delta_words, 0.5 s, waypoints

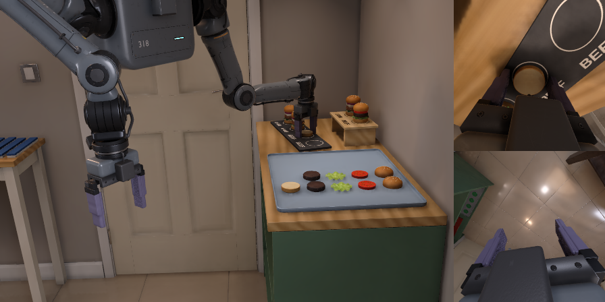R -243 414 865, 0 100 0, -64 0 -77, 94. L 296 575 1853, 0 100 0, -82 0 -58, 72. Base. Camera 1460, -2 33 95, 100 6 0

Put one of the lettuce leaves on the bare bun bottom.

L right 2 up 38 near 31 tipaway 0 B500500500
